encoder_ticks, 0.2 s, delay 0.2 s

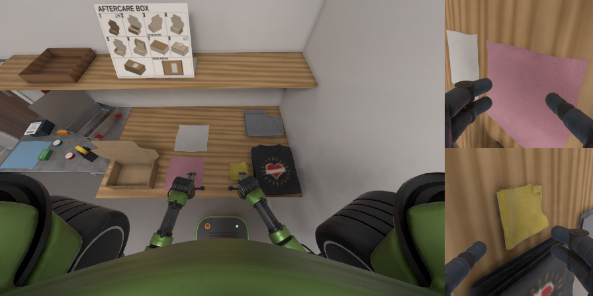R joints -28 -24 112 0 -89 28, 368 -121 105, 64 0 -77, 77 -1 64, 72, tips 0 -45 145, 12 44 147, -12 44 147. L joints -13 -27 114 0 -87 13, 369 169 106, 64 1 -76, -76 0 -64, 59, tips 0 39 146, 12 -38 147, -12 -38 147. Torso joints 786. Base. Head 0 60. Camera 97 -13 975, 50 1 -87, 0 -100 -1
1728,1780,3325,2050,1036,2370,72,0,-45,145,12,44,147,-12,44,147,1901,1742,3345,2049,1059,2196,59,0,39,146,12,-38,147,-12,-38,147,786,0,0,2048,2049,2731

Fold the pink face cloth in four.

1732,1779,3325,2051,1037,2366,72,0,-45,145,12,44,147,-12,44,147,1896,1742,3345,2048,1058,2202,60,0,39,146,12,-38,147,-12,-38,147,786,0,97,2047,2047,2731
